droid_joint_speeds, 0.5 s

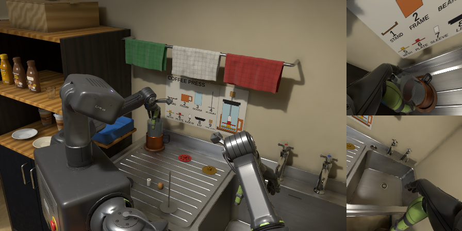R joints 88 58 -53 121 -105 102 -125, 437 -241 288, 0 0 -100, 100 0 0, 96, tips 15 -12 123, 21 106 124, 4 106 125, -13 107 122, -28 104 102. L joints 74 55 -54 60 45 -77 43, 606 555 151, 0 0 -100, -72 -69 0, 77, tips 15 -3 125, 21 -94 126, 4 -95 126, -12 -89 122, -27 -91 108. Torso joints 459. Base. Camera -173 -671 832, 54 74 -40, 82 -57 4

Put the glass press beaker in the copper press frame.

[0.00, 0.00, 0.00, 0.00, 0.00, 0.00, 0.00, 0.00, 0.000, 0.000, 0.000, 0.000, 0.000, 0.000, 0.000, 0.000, 0.000, 0.000, 0.000, 0.000, 0.000, 0.000, 0.000, -0.04, 0.00, 0.00, -0.01, 0.00, 0.04, 0.01, 0.35, 0.000, 0.019, 0.000, -0.001, -0.009, -0.001, -0.001, -0.006, 0.000, -0.001, -0.002, 0.000, 0.000, 0.000, 0.000, 0.000, 0.000, 0.000, 0.000]
